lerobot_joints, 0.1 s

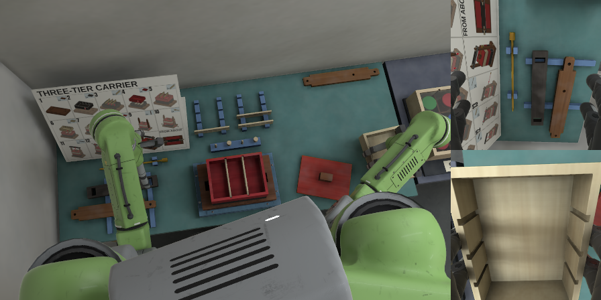R joints 53 -12 44 65 42 -120 -107, 319 -510 77, 1 1 -100, -8 100 1, 116, tips 18 -68 147, 18 64 147, -18 64 147, -18 -66 147. L joints 2 -33 59 87 60 -148 58, 391 209 173, 0 0 -100, -100 0 0, 126, tips 18 74 147, 18 -74 147, -18 -74 147, -18 74 147. Torso joints 830. Base. Camera 94 4 1235, 26 -3 -96, -15 -99 -1
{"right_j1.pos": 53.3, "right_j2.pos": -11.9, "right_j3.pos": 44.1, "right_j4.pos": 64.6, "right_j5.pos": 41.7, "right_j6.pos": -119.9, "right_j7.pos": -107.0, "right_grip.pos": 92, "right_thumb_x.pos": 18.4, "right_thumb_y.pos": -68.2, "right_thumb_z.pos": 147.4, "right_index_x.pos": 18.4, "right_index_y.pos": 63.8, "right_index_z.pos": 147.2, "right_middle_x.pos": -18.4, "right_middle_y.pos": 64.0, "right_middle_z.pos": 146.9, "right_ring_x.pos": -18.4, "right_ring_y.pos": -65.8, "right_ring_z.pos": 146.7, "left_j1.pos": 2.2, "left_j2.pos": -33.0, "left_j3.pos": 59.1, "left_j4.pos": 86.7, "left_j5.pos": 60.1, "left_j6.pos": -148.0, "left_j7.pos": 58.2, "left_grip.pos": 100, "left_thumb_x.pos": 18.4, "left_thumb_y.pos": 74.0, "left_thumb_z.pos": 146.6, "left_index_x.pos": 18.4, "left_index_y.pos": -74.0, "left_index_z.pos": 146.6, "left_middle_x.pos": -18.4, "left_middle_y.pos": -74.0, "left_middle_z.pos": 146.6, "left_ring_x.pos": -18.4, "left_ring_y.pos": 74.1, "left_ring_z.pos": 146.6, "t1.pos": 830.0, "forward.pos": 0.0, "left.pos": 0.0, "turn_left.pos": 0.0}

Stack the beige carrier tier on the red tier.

{"right_j1.pos": 51.2, "right_j2.pos": -15.0, "right_j3.pos": 49.9, "right_j4.pos": 68.6, "right_j5.pos": 50.0, "right_j6.pos": -132.1, "right_j7.pos": -100.1, "right_grip.pos": 80, "right_thumb_x.pos": 18.4, "right_thumb_y.pos": -48.1, "right_thumb_z.pos": 151.4, "right_index_x.pos": 18.4, "right_index_y.pos": 21.8, "right_index_z.pos": 147.2, "right_middle_x.pos": -18.4, "right_middle_y.pos": 20.9, "right_middle_z.pos": 146.9, "right_ring_x.pos": -18.4, "right_ring_y.pos": -23.1, "right_ring_z.pos": 148.3, "left_j1.pos": 2.2, "left_j2.pos": -33.4, "left_j3.pos": 59.7, "left_j4.pos": 86.2, "left_j5.pos": 59.7, "left_j6.pos": -147.5, "left_j7.pos": 57.7, "left_grip.pos": 100, "left_thumb_x.pos": 18.4, "left_thumb_y.pos": 74.0, "left_thumb_z.pos": 146.6, "left_index_x.pos": 18.4, "left_index_y.pos": -74.1, "left_index_z.pos": 146.5, "left_middle_x.pos": -18.4, "left_middle_y.pos": -74.1, "left_middle_z.pos": 146.5, "left_ring_x.pos": -18.4, "left_ring_y.pos": 74.1, "left_ring_z.pos": 146.5, "t1.pos": 830.0, "forward.pos": 0.0, "left.pos": 0.0, "turn_left.pos": 0.0}
